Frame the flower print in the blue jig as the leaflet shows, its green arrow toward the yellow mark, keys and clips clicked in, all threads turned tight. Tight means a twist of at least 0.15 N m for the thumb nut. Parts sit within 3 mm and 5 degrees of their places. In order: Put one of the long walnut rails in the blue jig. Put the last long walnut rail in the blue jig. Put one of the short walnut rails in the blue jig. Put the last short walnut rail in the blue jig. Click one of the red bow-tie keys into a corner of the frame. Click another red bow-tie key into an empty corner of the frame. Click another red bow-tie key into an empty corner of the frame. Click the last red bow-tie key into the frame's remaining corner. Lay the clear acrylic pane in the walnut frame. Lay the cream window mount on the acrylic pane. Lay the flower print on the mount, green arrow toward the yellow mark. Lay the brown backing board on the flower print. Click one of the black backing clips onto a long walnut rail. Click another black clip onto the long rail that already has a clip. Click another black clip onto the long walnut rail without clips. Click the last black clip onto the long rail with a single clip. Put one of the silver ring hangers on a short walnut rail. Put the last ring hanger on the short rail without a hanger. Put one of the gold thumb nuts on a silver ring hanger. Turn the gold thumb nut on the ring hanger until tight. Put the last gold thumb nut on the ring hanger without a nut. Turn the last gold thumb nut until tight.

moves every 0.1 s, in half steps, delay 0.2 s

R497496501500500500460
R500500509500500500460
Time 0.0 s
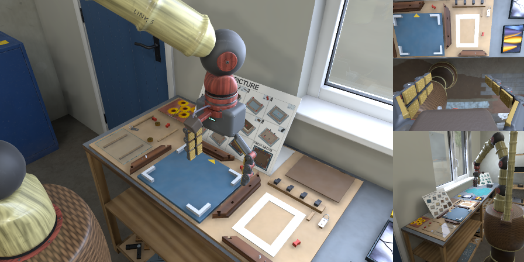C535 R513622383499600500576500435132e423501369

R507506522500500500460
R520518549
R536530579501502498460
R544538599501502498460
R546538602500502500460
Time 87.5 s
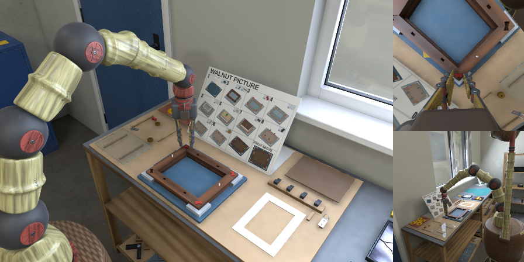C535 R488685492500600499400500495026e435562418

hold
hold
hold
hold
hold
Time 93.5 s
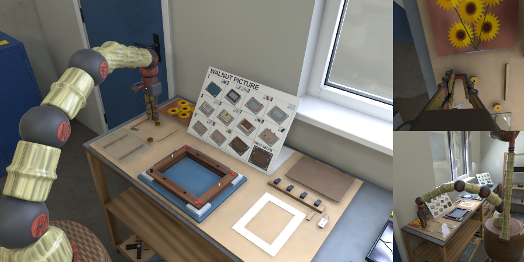C535 R448695553499600499568500427020e422591457

R501456494500500500490
R503420481500502500500
R507422447503510499500
R512458407500518500500
R516484385499524502500
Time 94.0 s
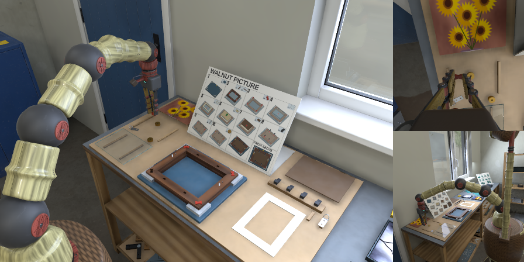C535 R449685551500600500567500426019e421587454

R517492379499526502500
R517498374497526501500
R517496374498526499500
R517498374498526499500
R518496372497526501500
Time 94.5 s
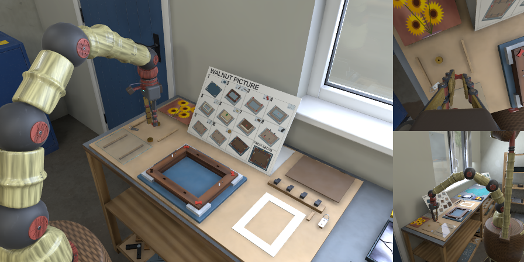C535 R453682520499600501549501413019e421566433

R518496372497526501500
R519496375498526499500
R517498374498526499500
R518498377497526501500
R517496387497524501500
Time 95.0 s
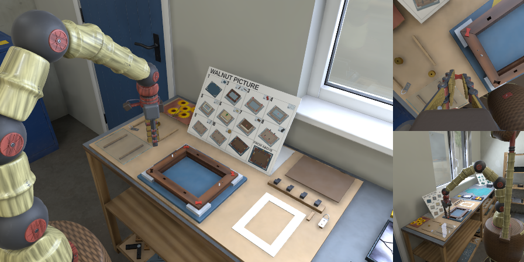C535 R458682487499600501526501403019e418553411

R515496404498520499500
R512496425498514499500
R508498446498510499500
R506500467497508501500
R503502481
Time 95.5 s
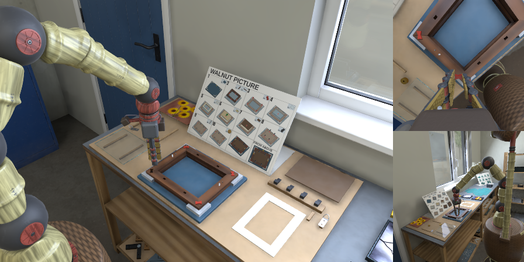C535 R461682461499600501508501400019e415547394

R502502492
R502502496
hold
hold
hold
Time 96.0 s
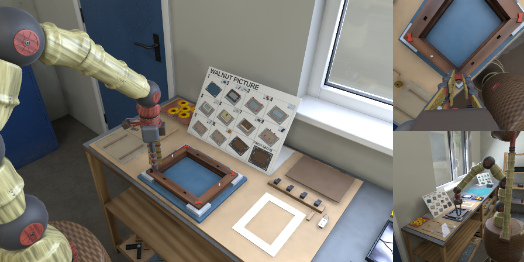C535 R462683458499600500505500400019e415547392

R499498497
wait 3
R490498497
R479502496500502500500
R479504496
R486504497
R495504497
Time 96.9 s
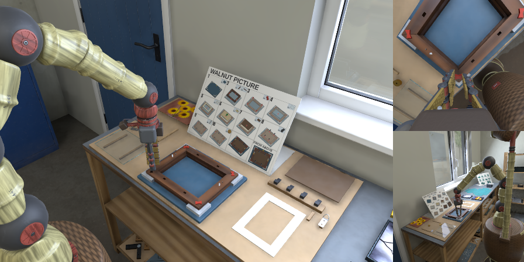C535 R459684458499600500505500400019e414547392

R499504497
R499504497
R499506497
R499508497
R501508498
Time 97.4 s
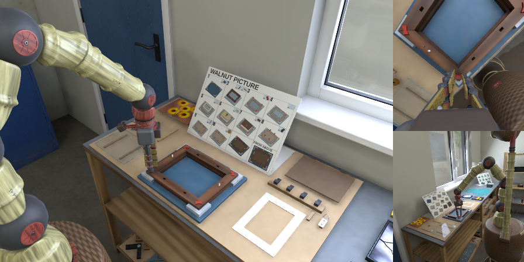C535 R458686458499600500504500400019e414547392

hold
hold
hold
R500498496501500498510
R500498496501500498507
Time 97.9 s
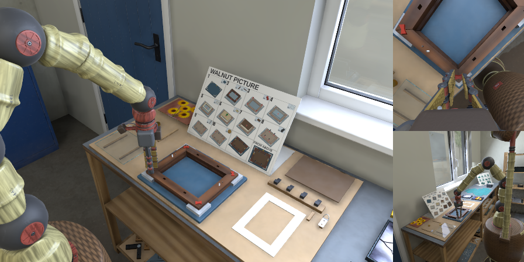C535 R458687458499600500504500400019e415548394

hold
hold
hold
hold
R501496498
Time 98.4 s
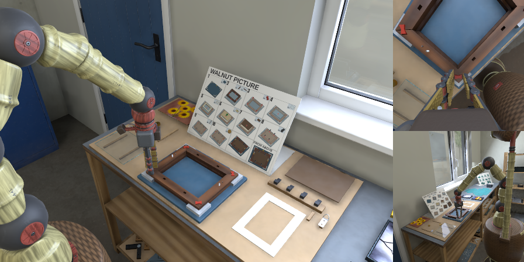C535 R458687458500600500505500400026e414548393

R500492500
R501488498
R501486498
R499486497
hold
hold
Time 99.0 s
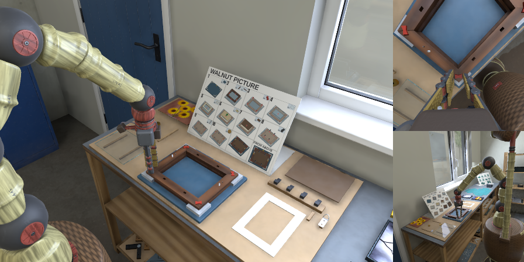C535 R458686458500600500504500400026e414547392

R501498498498500499486
hold
R501496498500500500500
hold
hold
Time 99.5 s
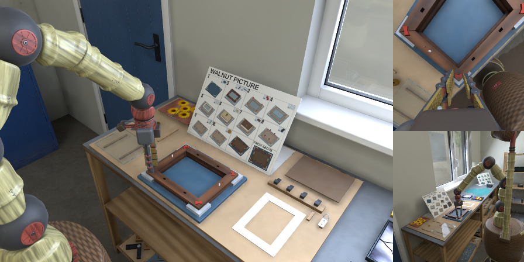C535 R458685458500600499504499400026e414547393

R499498497
hold
hold
hold
R500502496
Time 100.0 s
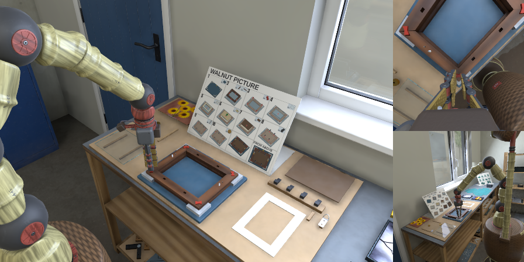C535 R458685458500600500505499400012e414547392

R500508496
R501512498
R501512498
R501510498
R501510498
R499512497
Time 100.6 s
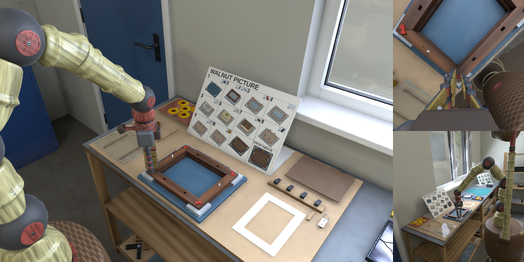C535 R458687458500600499505499400012e414548394

hold
hold
R497480505502492501533
R493452514504480502500
R484452536505456503500
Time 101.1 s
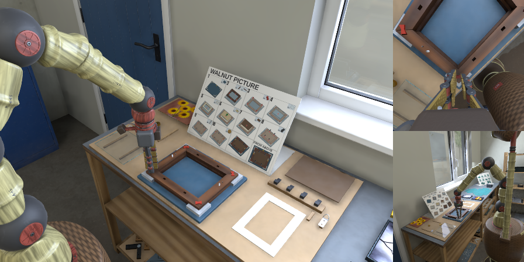C535 R458687458500600499505499400012e415548394

R474478552506434505500
R470498563508424506500
R472498567510422507500
R472496564510422507500
R470496563510422507500
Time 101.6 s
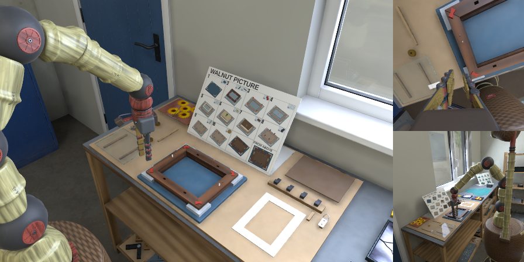C535 R452681471495600504553506416028e414547396

R472496564509422509500
R472496564506422510500
R472498564504424509500
R470498563502424510500
R470496563499422511500
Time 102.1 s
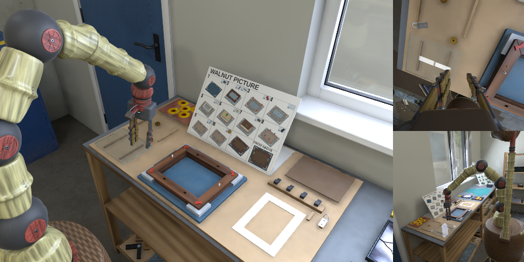C535 R444681489484599502595516473045e417552408

R472496564498422513500
R473498562498424513500
R472498560499426511500
R474496554500432509500
R479498545500442509500
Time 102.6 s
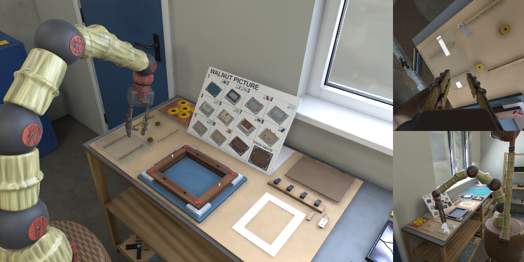C535 R437681507478596486587526541045e420562427

R485508528499462506500
R494518512501480503500
R499518502502492501500
R499514497
R499510497
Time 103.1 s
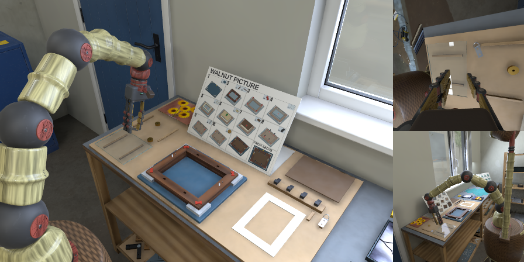C535 R433684516480595477564531570045e419572440

R501506498
hold
hold
hold
R499496497
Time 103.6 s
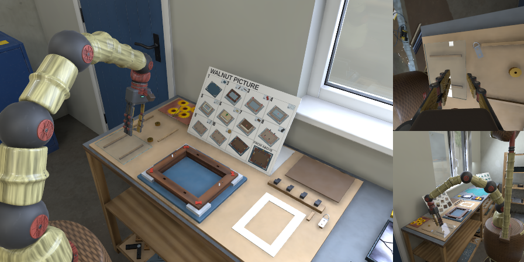C535 R433687516480595477564531570045e419573441

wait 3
R499508497
R497522496501500503500
R498528495
R500522496
R498514495
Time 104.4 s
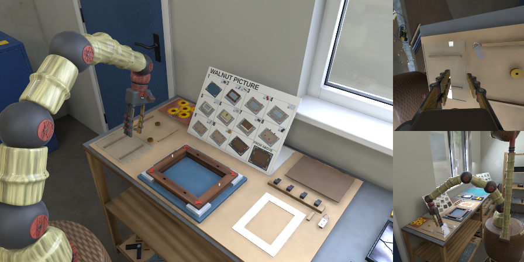C535 R432689516479595477564531571045e419574442

R495508493
R491502486
R487498482
R483494480
R481494477
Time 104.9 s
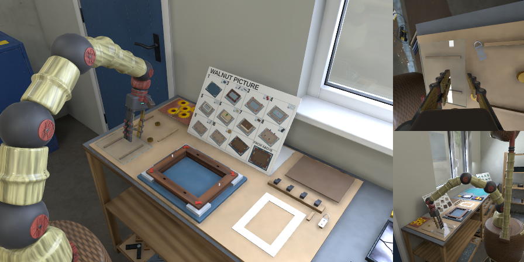C535 R431694515479595477564531571045e419575443

R481496475
R484496478
R489496486
R493492492500500500485
R495466493506500496500
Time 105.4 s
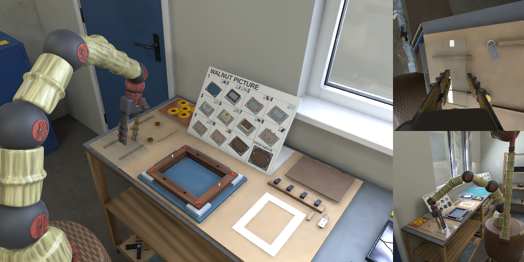C535 R427694509479595477564531571045e417571439

R490442488515500488500
R478450473528500476500
R463480454536500465500
R459496449541500460500
R462496456539500464500
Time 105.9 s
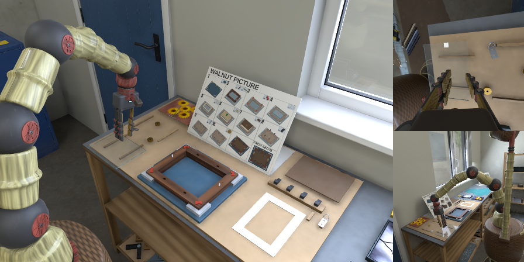C535 R424686506488599488566517573035e411561427

R466496460537500467500
R467496463534500468500
R466496462533500472500
R467496463532500473500
R469496464530500473500e477512448
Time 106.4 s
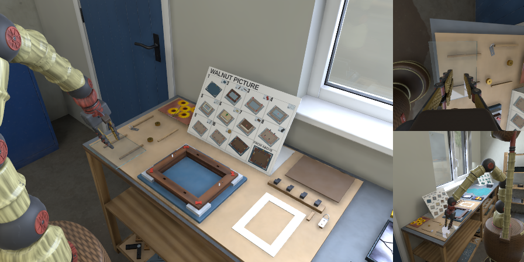C535 R414686495521595523564469571030e397550400

R469496464531500471500
R466496462534500468500
R467500463535500471500e485540468
R475510474525500481500
R487520486513500493500
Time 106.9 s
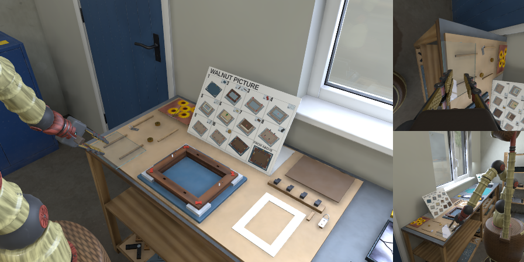C535 R405686485545575549550434557030e391557382

R496520494
R501514494
R500508496
R500504496
hold
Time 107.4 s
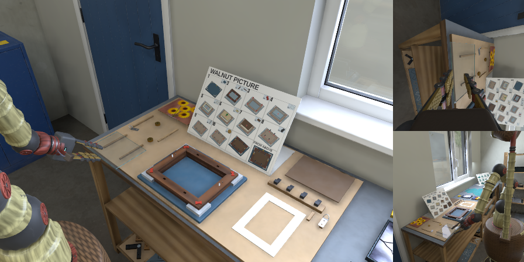C535 R401690481551564557543424548030e389562383

hold
hold
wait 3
R504508502499500497500
R507520504
R511522505
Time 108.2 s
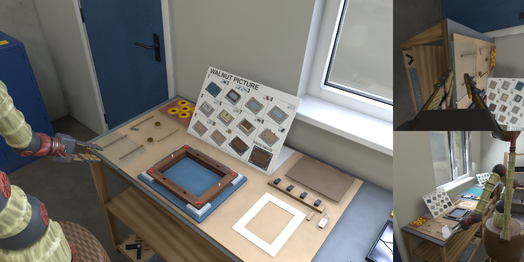C535 R401691481550565557543424548030e389562383

R512512508
R512504511
R512500511
R509490509
R504482502
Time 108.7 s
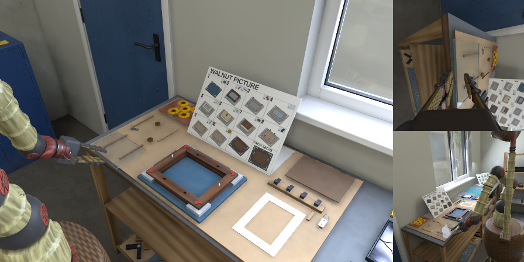C535 R404696484551564557543423548030e388565388

R503474499
R503470499
R502468501
R502472501500502500500
R502482501
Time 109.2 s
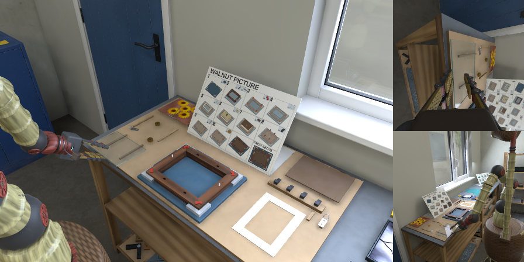C535 R405692485551564557543423548030e389563386

R501492498
hold
R501496498500500500470
R501496498
hold
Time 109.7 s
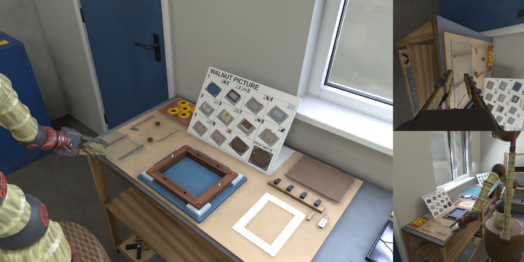C535 R405688486551565556543424548030e389562384

hold
hold
hold
hold
hold
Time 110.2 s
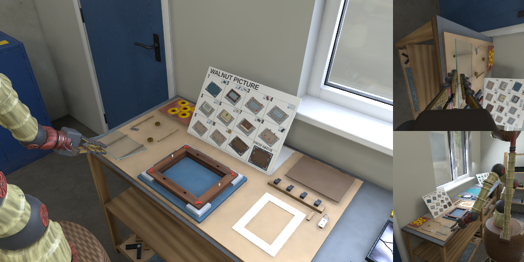C535 R405688486551565556543424548008e389561385

hold
hold
hold
hold
R499478497
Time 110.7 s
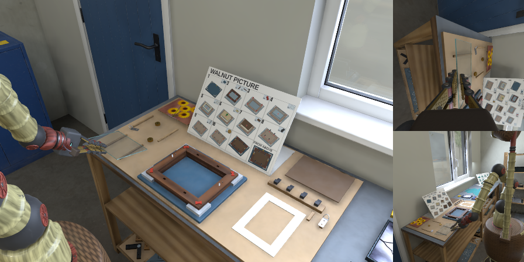C535 R405688486552564557542423547006e389562385

R499452497
R500416496
R503390495
R508382493496500503500
R523390490496500503500
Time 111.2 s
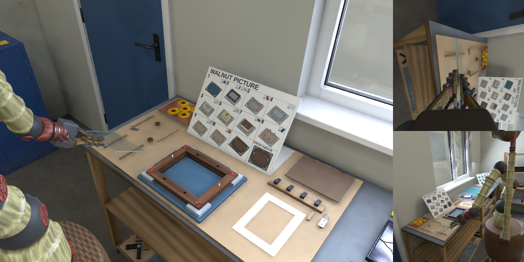C535 R405676486552564557542423548002e391557379

R552420477492502507500
R581448465487502511500
R602468458484502514500
R612478452482502513500
R612482452482502513500
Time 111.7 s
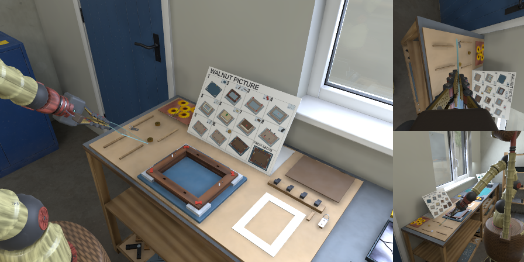C535 R418655480546573551548431554002e396546360

R611484451482502513500
R611484451482502513500
R611484451482502513500
R613484450479500514500
R614484448479500514500
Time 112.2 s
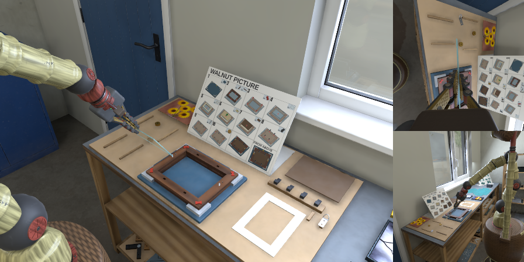C535 R448652468534586538558449564002e393539357

R614486448479502514500
R614486448479502514500
R606490451486500511500
R593498455
R560514466507502490500
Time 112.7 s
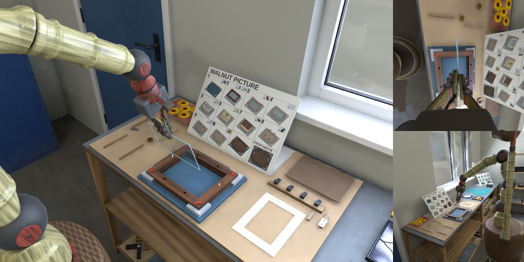C535 R478648456520595523564470571002e399536369

R527528478521502477500
R502530487525500473500
R495524493524500476500
R495518497517500484500
R496512498512500490500
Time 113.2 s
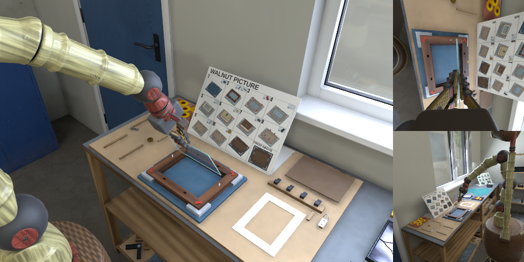C535 R489654449532588535559452565002e400537369

R499506497507500495500
R499502497505500496500
R497500496
hold
hold
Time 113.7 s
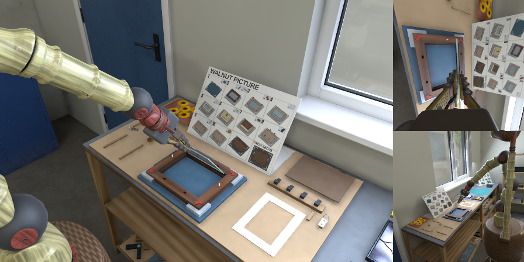C535 R489657449539582542555443561002e397538367

hold
hold
hold
R498498499
hold
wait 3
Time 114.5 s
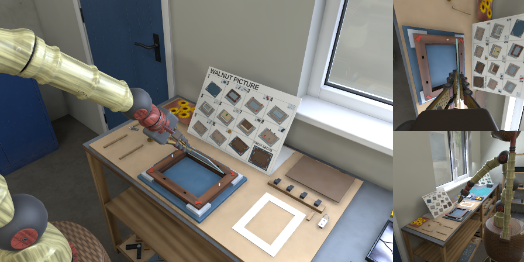C535 R489657449539582542555443561002e397538367

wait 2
R505502503504498505500
R512506508507498508500
R515506510508498506500
R511504505504498505500
R505506503504500502500
R502508501
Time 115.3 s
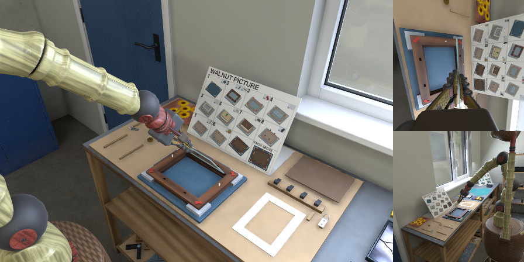C535 R491659451534582546557443560002e399540368

R501512498
R501510498
R503506499499500497500
R503502499497500496500
R497502501496500495500
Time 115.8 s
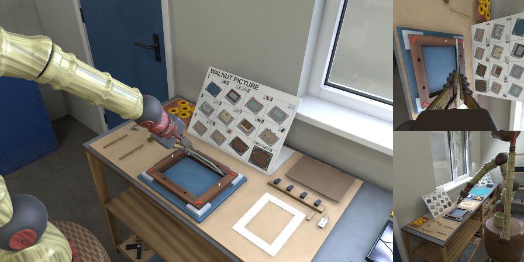C535 R492662452534582546557443559002e402542370

R495504504496500494500
R495510504497500496500
R498514504498500499520
R500510500
hold
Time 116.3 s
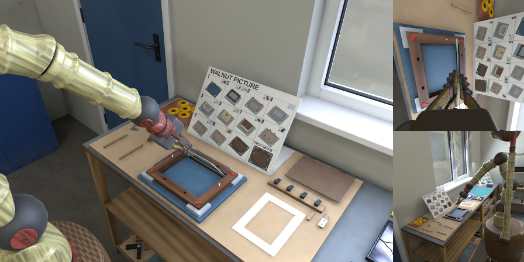C535 R492665453537582543555443561002e403541372

hold
hold
hold
hold
hold
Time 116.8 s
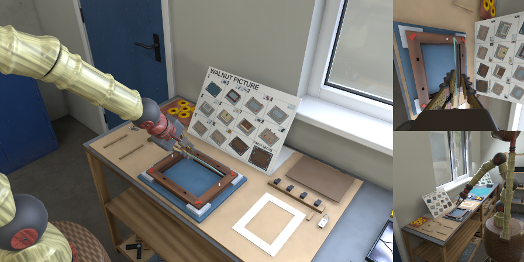C535 R492666453537582543555443561018e405541373

hold
R497498496
R493502492497500501500
R483514480493500505500
R474530471489500508500
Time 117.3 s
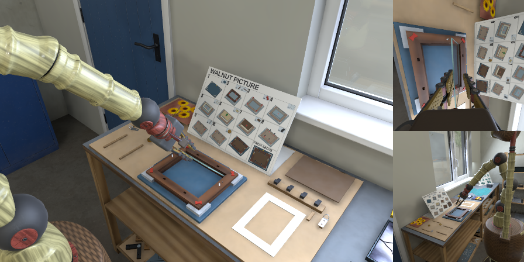C535 R492666453537582543555443561026e404541372

R474542468488500510500
R475546469491500509500
R481544475491500509500
R485538481492500507500
R489534486493500505500
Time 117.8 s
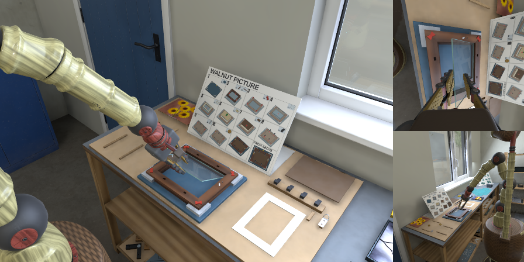C535 R485676446531588536559453566026e406540374

R490532488
R493524492
R496516494
R496506494
R496500494
